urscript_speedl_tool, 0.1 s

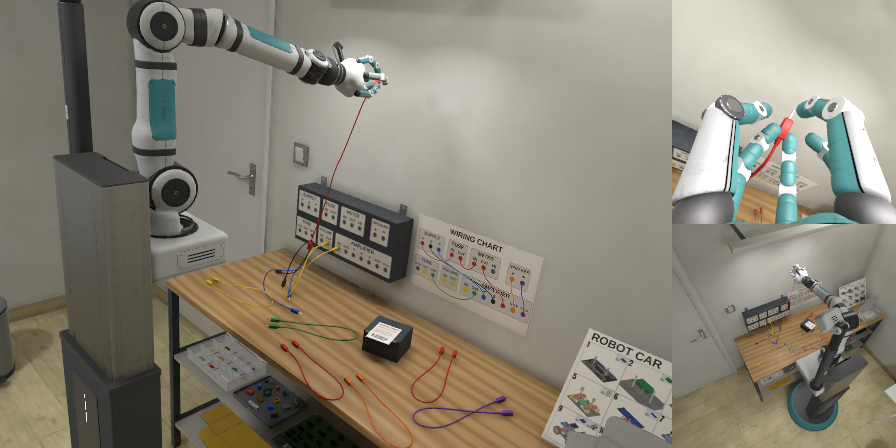R 122 147 1629, 70 18 69, 63 31 -72, 40, tips 0 -36 147, 35 -11 146, 22 30 147, 1 11 145, -7 -10 145. Base. Camera 1688, 3 34 94, 100 -9 0

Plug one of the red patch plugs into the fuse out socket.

speedl(in_tool([0.000, 0.000, 0.000, 0.00, 0.00, 0.00]), a=5)
rq_move(214)
set_thumb([0.000, 0.000, 0.000])
set_index([0.000, 0.000, 0.000])
set_middle([0.000, 0.000, 0.000])
set_ring([0.000, 0.000, 0.000])
set_little([0.000, 0.000, 0.000])
set_base([0.000, 0.000, 0.00])
